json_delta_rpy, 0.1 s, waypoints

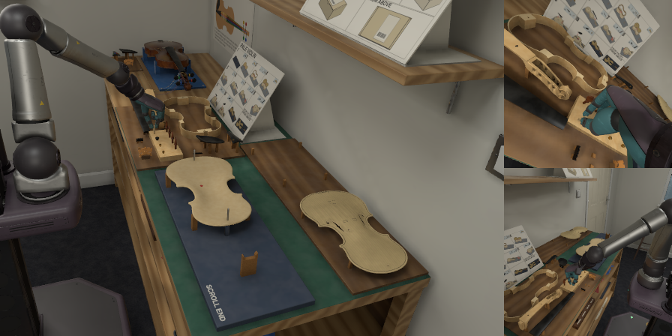R 433 277 62, 0 0 -100, 100 0 0, 0, tips 15 39 125, 16 55 126, 6 45 66, -10 41 58, -21 40 53. Base. Camera 164 -1165 775, 36 78 -52, 92 -38 8

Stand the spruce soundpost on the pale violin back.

{"arm": {"position": {"x": 0.0, "y": -0.4, "z": 7.3}, "thumb": {"thumb_x": 0.4, "thumb_y": 7.9, "thumb_z": -2.3}, "index": {"index_x": 1.4, "index_y": -8.5, "index_z": -2.6}, "middle": {"middle_x": 0.0, "middle_y": 0.0, "middle_z": -0.1}, "ring": {"ring_x": -0.1, "ring_y": 0.1, "ring_z": -0.1}, "little": {"little_x": 0.3, "little_y": 0.0, "little_z": -0.1}}, "base": {"forward": 0.0, "left": -0.2, "turn_left": 0.0}}
